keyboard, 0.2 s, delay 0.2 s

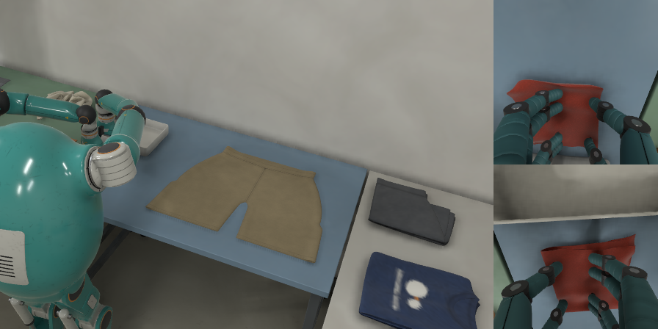R -441 1268 1708, 1 100 -9, 94 -4 -35, 38, tips 0 -28 146, 12 27 147, -12 27 147. L -471 1271 1627, 6 100 6, -94 3 35, 38, tips 0 28 145, 12 -27 146, -12 -27 147. Base. Camera 2093, 5 60 80, 100 -9 0

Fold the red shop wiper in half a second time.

R> f2 s1 x1 L> d1 f2 x1
